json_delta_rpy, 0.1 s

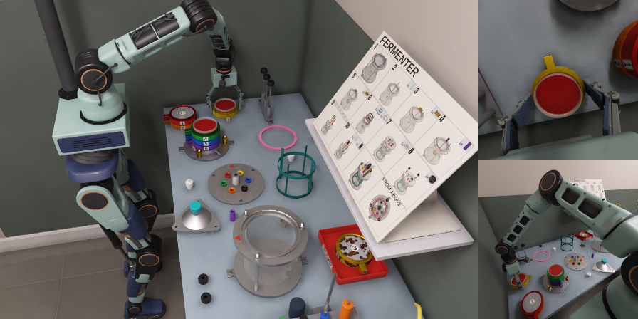R 474 281 17, 0 -1 -100, -100 0 0, 109. Base. Camera 235 -1204 1065, 15 73 -67, 98 -20 0

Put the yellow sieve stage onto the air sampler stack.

{"arm": {"grip": 0.72}}
